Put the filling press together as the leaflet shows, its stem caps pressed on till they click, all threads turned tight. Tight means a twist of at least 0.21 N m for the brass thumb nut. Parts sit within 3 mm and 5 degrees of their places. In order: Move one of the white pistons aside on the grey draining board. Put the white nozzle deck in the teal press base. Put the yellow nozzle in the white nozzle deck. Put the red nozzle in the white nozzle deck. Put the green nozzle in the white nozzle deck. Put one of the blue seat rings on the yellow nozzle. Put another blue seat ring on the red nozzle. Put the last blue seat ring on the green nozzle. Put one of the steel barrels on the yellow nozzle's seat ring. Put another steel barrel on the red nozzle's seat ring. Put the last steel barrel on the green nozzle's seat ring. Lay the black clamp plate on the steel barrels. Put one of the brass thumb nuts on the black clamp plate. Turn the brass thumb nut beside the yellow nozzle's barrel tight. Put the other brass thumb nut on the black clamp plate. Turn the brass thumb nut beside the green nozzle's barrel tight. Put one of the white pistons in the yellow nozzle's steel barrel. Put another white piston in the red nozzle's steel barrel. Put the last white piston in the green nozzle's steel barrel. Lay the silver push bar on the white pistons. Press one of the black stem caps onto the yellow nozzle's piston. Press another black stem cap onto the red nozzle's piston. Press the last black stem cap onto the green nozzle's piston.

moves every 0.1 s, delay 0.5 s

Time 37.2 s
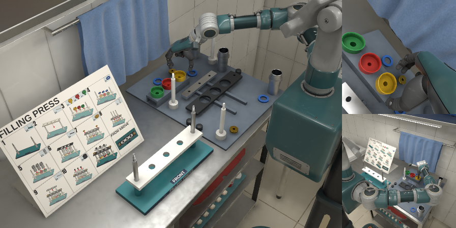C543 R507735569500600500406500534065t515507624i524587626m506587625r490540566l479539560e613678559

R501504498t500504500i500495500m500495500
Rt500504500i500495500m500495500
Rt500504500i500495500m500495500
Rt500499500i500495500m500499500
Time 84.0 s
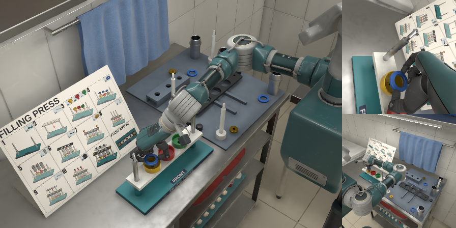C543 R484732444500600500402500483024t516520606i516574607m506544564r490543557l478541552e557684517

hold
Rt500502500i500498500
Rt499500500i500499500
Rt500499500i500501500
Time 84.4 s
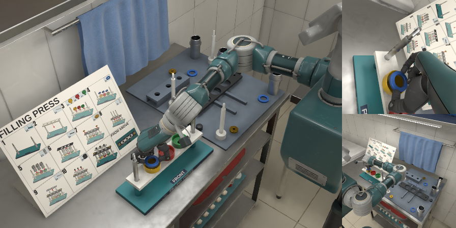C543 R485734444500600500402500482024t516520606i516574607m506544564r490543557l478541552e557685517

Rt500498500i500502500
Rt499498500i500502500
Rt500497500i500502500
Rm500499503r500499502l500500502
Rm500500506r500498504l500500503
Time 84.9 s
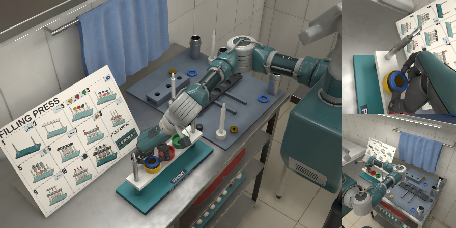C543 R485734444500600500402500482025t516520607i516575608m506544564r490543557l478541552e557685517

Rm500500506r500499503l500499503
Rm500500506r501498504
Rr501498503l500500502
Rm500500503r500499503l501500502
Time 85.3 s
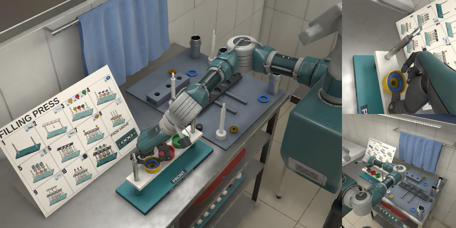C543 R485734444500600500402500482029t516517607i516577608m506544565r490542558l478541553e557685517

R501496501r500500502
R501489505500501500500m500500501r500500502l500500502
R502483517500503500500t500506500i500494500r500501502l500499502
R503482532500507500500t501511500i501489500e515488519
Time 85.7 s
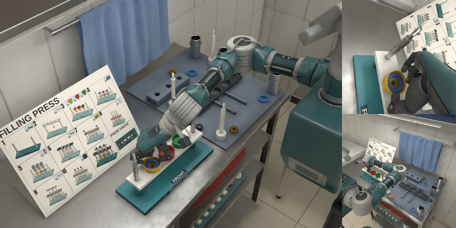C543 R485734444500600500402500482029t516516607i516577608m506544572r490540562l478540556e557685517

R506483543500511500500t501511500i501488500l501499501e521489524
R509483549500514501500t501508500i501490500e524490525
R513485550500517501500i501495500e527490526
R515486550500518501500t500503500i500496500
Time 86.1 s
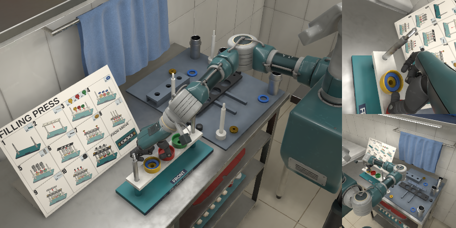C543 R485730447500600500401500484027t516517607i516576608m506544574r490540565l478540559e558683519

R518486547500519500500t500498499
R520487543501519500500t500498498i501495498m500500498r500500498l500500498
R523490539501519500500t500502500i500499500m499500500r499500500l500501500
R524492537501519501500i500501500m500500501r500500501l500500501
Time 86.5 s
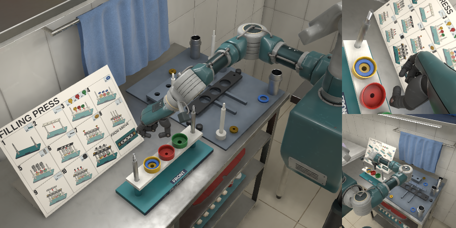C543 R487724464499600500400499500010t517529607i518564608m506544574r490540566l479539560e565680526

R525493535501519501500t500504501m500500501r500500501l500500501e524494513
R525495532501519500500t500500499i500499499e523495512
R526497531501518500500t500501500i499500500e524496511
R527500530501518500500i500501500
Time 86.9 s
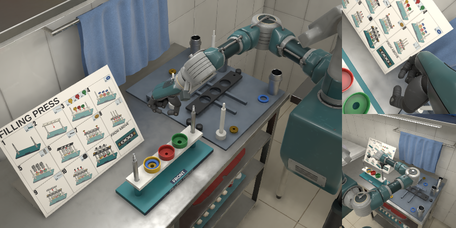C543 R496718486498600500405498531007t517529606i518559607m506544573r490540565l479539559e579676538

R527500529501519500500i500501500
R526501528501519500500
R526504527501519500500
R527506527501519500500e520503506
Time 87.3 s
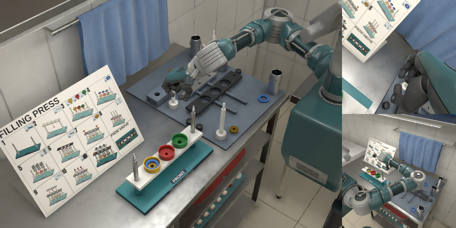C543 R505716499497600502415497553005t517532606i518560607m506544574r490540566l479539560e587674542

R527508526501519500500e521502505
R526509526501519500500e521503505
R526511526502519500500e519504504
R527513526502519500500
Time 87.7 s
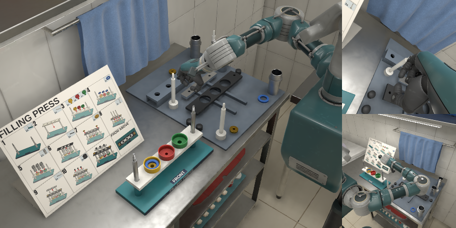C543 R517717514497600503435495576005t517533607i518561607m506544574r490540566l479539560e599675547

R527514525501518500500
R528515523501518500500
R529517522501519499500
R531518522502519499500
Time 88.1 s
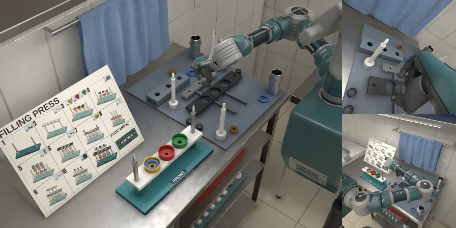C543 R527720525497600505456495590005t517533607i518561607m506544574r490540566l479539560e606676548

R533519521502519500500e522508500
R535520519501519500500e525506500
R537521515501519500500
R541523510501519499500
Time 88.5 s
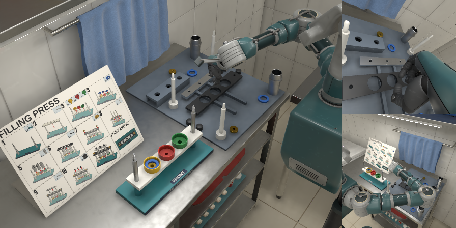C543 R540727537499600507485493599005t517533607i518561607m506544574r490540566l479539560e616681550

R545521503501518499500
R548520494501518499500
R548518485502517500500e525499497
R545516478501515500500e518489498
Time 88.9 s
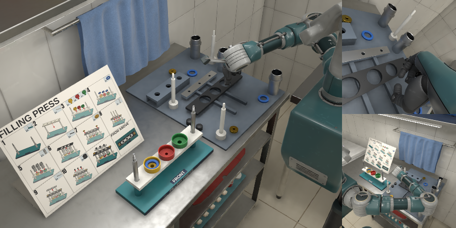C543 R554736546501600508513492599005t517533607i518561607m506544574r490540566l479539560e626684550

R537513477501512499500e511487500
R527512480500509499500e504494499
R515508487500505499500e502497500
R506503494
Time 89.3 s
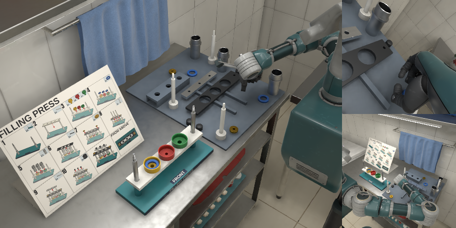C543 R571744546503600509535491593005t517533607i518561607m506544574r490540566l479539560e635687549

R501500497
hold
hold
hold
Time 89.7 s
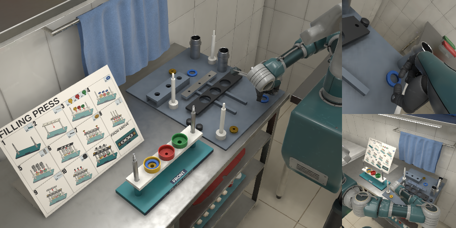C543 R586750538505599509550489586005t517533607i518561607m506544574r490540566l479539560e640684549

hold
R499499499
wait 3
R500506502
R500511504
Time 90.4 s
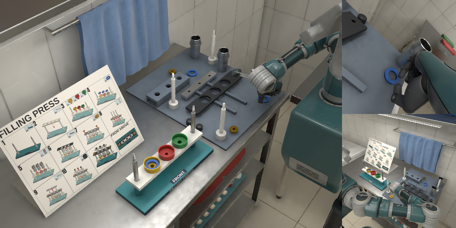C543 R587750537506599509550489586005t517533607i518561607m506544574r490540566l479539560e640684549

R500513503
R501512501
R500512499
R500511498
R500506498
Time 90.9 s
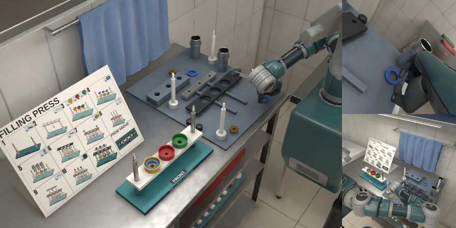C543 R586751538505599509550489586005t517533607i518561607m506544574r490540566l479539560e640684549

hold
hold
Rt500504500i500496500
R500500499
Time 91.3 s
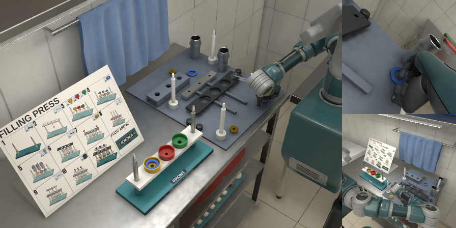C543 R586757539505599509550490586005t517533607i518561607m506544574r490540566l479539560e639686548

Ri500496500
Rt500502500i500495500
Ri500500501
Rt500498499i500499499
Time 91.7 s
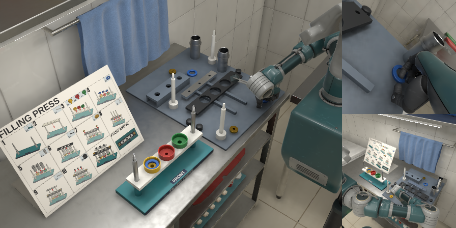C543 R586758539505599509550490586004t517533606i518561607m506544574r490540566l479539560e639687548

Rt501500498i501497498m500500498r500500497l500500498
Rt501501498m500500497l501500497
Rt501503499i501496499m500500497r500500497
Rt500503499m500500497r500500497l501501497
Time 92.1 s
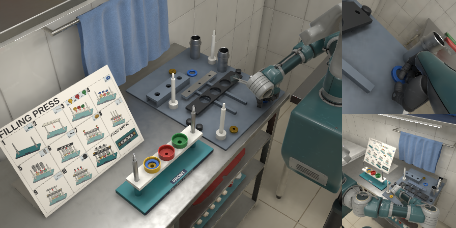C543 R586758539505599509550490586000t517537607i518557608m506543574r490540566l479539560e639687548

R500499499t500502499i500498499m500500497r500500497
R500495499t500502499m500500497
R500491499t500502500r500501499l500500499
R499489500
R496489502500499500500
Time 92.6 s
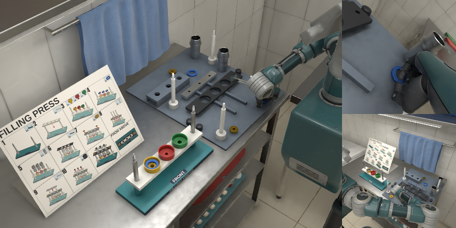C543 R586758539505599509550490586000t518536606i519556608m506543571r490540563l479539557e639687548

R487489508500497500500
R477489514500495501500e490491502
R465489520499492501500
R458488522499490501500
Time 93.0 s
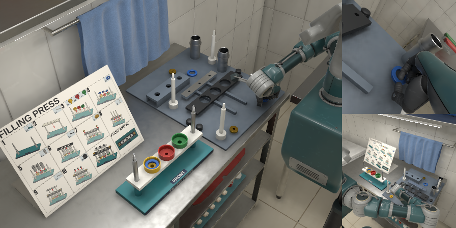C543 R586756539505599509550490586000t518536606i519556608m506544568r490541560l479540554e640686548

R453486519499487501500
R451483514499485501500
R451479504499484501500t500503498e471489501
R452476494499484501500i500497499e471486501
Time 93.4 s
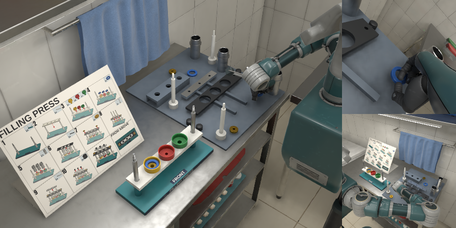C543 R579752543504600509545490589000t517536606i519556607m506544568r490541560l479540554e638684549

R455474483499483501500t500504498m500501499r500501499l500501499
R459474476499482500500t501502499i501498499
R462473470499482501500i500498499
R465475466498482501500m500500501l500499501e474487496
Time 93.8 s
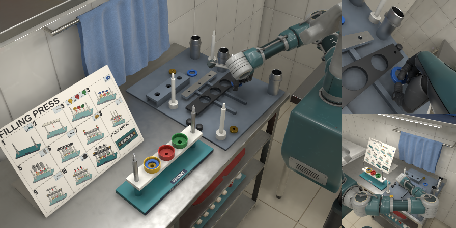C543 R557745551502600507524493597000t517536606i519556607m506544568r490541560l479540554e625679550

R467477462498482500500r500500501e473487495
R467478460498483500500e472488494
R468482458498484500500e470490492
R468485457498484500500
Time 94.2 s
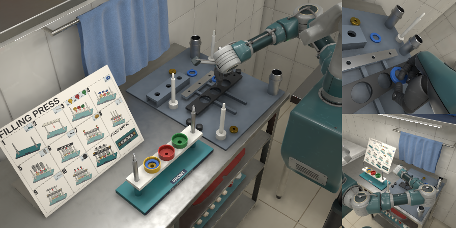C543 R541735543501600506502494600000t517536606i519556608m506544567r490542559l479541554e616675550

R468489456498485500500
R468492456499487500500
R468496455499488500500e462496482
R470500453499490500500
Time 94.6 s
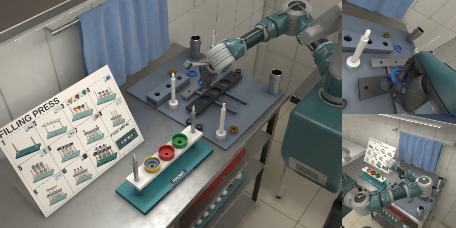C543 R525725525499600503474497597000t518536606i519555608m506544568r490542560l478540555e600669547

R473502452500494500500
R475505451500497500500
R478507449e460505469
R482509448e462504466
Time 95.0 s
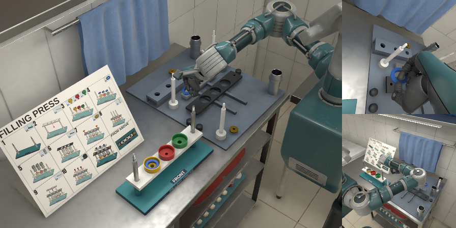C543 R514722509500600501458499591000t518536606i519555608m506544568r490542560l478540555e589668542

R487509447t500503499e465500464
R491510446i501497499r499500499e468501463
R494510447m500500499l500501499e472504464
R497510451t500504498i501496498m500500498r500500498
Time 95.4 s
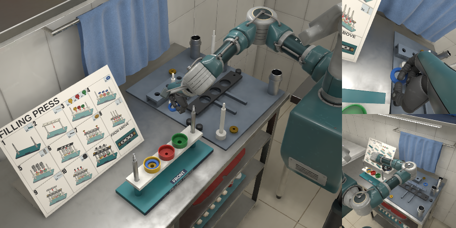C543 R502724486500600500450500587000t518536606i519555608m506544568r490542560l478540555e567669528

R499508461l501501498
R500505472m500500498r500501498
R501503486
hold
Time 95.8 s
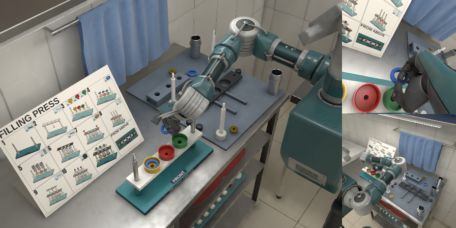C543 R498727467500600500450500587000t518536606i519556608m506544568r490542560l478540555e556669516

hold
hold
R501499499
hold
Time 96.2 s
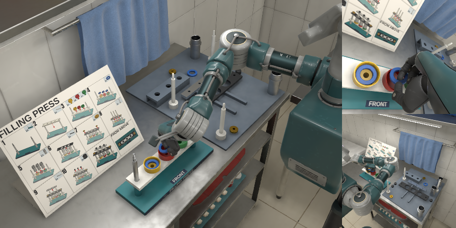C543 R498730452500600500450500587000t518536606i519555608m506544565r490542558l479541552e548672503

hold
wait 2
R503501500499500507500
R504503501497500514500
R504505501496500517500e508514517
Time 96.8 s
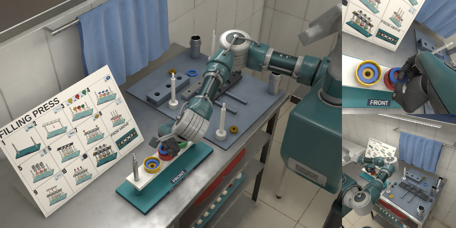C543 R498730452500600500450500587000t518536606i519555608m506544565r490543558l479541552e548672503

R504505501496500517500
R504506500496500517500e510527515
R503506500497500516500e510533512
R503506500497500512500e509529509
R502505499499499507500e506518505
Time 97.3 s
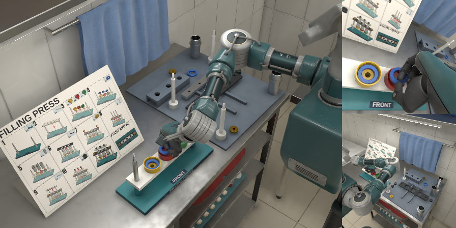C543 R498731452488599497451496587000t518536606i519555608m506544565r490543558l479541552e549673506

R501503499
R501501499500500501500
hold
hold
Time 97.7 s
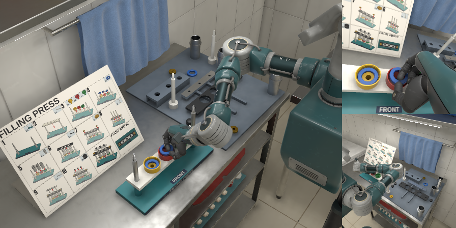C543 R498733452465593491452490587000t517536606i519555608m506544565r490543558l479541552e553683512

R500500499t500503499
Rt500501500i500499500e501505500
Rt500499500i500501500
Rt500498500i500502500e502506502
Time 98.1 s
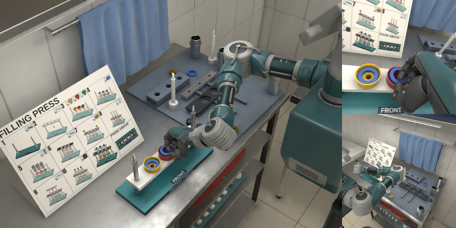C543 R498734452461592490452489587000t518537606i519555608m506544565r490543558l479541552e555688513

Rt500497500i500503500
Rt500497500i500503500
Rt500496501i500503500
hold
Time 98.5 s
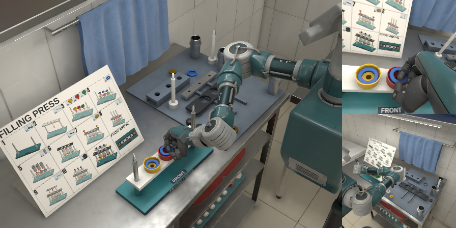C543 R498734452461592490452489587000t518537606i519556608m506544565r490543558l479541552e555689513

Rt500497501
Rt500498500
hold
Rt500502500i499501500m500499505r500500502l500500503
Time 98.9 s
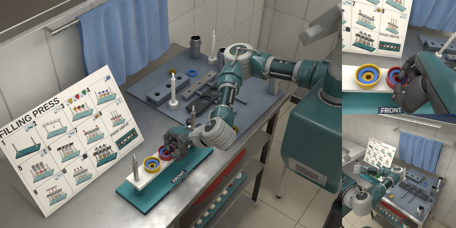C543 R498734452461592490452489587004t518533606i519560608m506544565r490543558l479541552e555690513

R500498500t500499500i499504499m500500506r500497504l500499503
R498491502t499493501i498509500m500500506r500497504
R494483508t499488502i498514500m500500505r500499502l500500502
R485481521500501499500t498488502i498513500r500500502l500500502
R477483534t498491500r500500502e512485518
R474486544500502498500t499496499m500500501r500500502l500500502e515484521
